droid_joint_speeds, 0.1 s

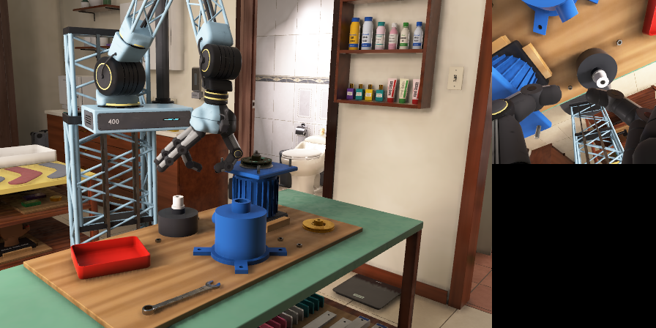R joints -21 35 -17 109 9 43 102, 655 59 981, -9 -7 -99, -23 -97 9, 32, tips 0 -29 158, 30 124 158, 0 26 160, -30 124 157. Torso joints 565. Base. Camera 1687 -441 1240, -84 50 -21, 51 86 2

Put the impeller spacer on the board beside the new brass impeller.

[-0.28, -0.25, 0.07, -0.04, -0.25, 0.18, -0.15, 0.79, 0.000, 0.000, 0.000, 0.000, 0.000, 0.000, 0.000, 0.000, 0.000, 0.000, 0.000, 0.000, 0.000, 0.000, 0.000, 0.00]
